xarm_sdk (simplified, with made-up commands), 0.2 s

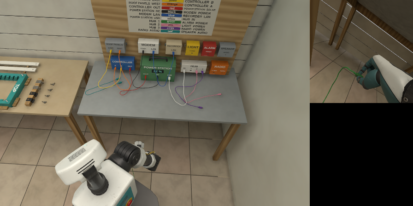R 236 -489 531, 23 -16 -96, 55 -80 26, 0, tips 15 38 123, 16 56 125, 7 45 63, -10 43 56, -22 42 51. Base. Camera -294 77 2168, 32 -51 -80, -83 -55 1
arm.set_servo_cartesian([235.7, -488.7, 531.4, 164.7, -5.8, 36.0])
arm.set_gripper_position(0)
arm.move_thumb(15.3, 37.8, 123.3)
arm.move_index(16.0, 56.5, 125.4)
arm.move_middle(6.5, 45.2, 62.7)
arm.move_ring(-10.1, 43.3, 55.6)
arm.move_little(-21.9, 41.7, 50.7)
base.move(0.0, 0.0, 0.0)

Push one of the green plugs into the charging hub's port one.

arm.set_servo_cartesian([251.0, -494.5, 547.1, 165.7, -9.3, 43.7])
arm.move_thumb(16.5, 49.8, 119.3)
arm.move_index(18.1, 43.3, 120.5)
arm.move_middle(6.5, 45.2, 63.0)
arm.move_ring(-10.2, 43.6, 55.4)
arm.move_little(-21.3, 40.9, 51.5)
